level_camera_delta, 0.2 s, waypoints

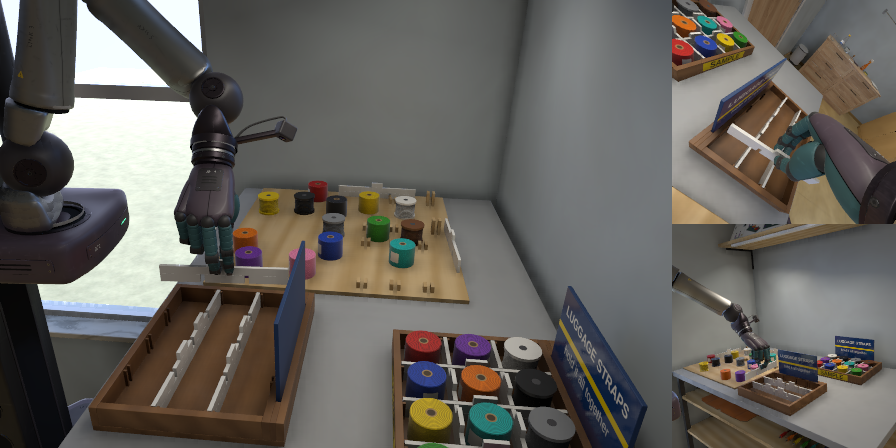R -151 352 642, 0 100 0, 3 0 -100, 2, tips 15 38 124, 23 55 126, 7 55 125, -10 41 61, -21 40 55. Base. Camera 455, 1 41 91, 100 -2 0

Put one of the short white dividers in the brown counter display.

R506524478500513500498t500504499i500499499m500498500r500500500l500500500
